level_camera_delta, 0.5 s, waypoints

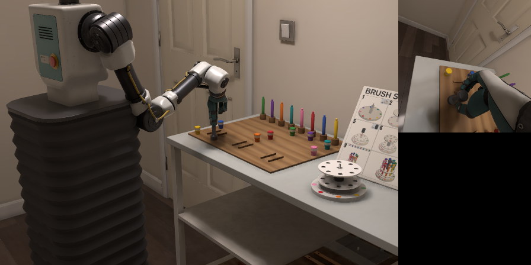R 39 607 1926, 0 100 0, 0 0 100, 33, tips 15 23 125, 24 70 126, 6 71 125, -10 40 66, -22 39 60. Base. Camera 691, -1 32 95, 100 3 0

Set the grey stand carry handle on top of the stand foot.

R500500500500500500477t500502500i500495500m500491500r500500499l500500500 B500500500
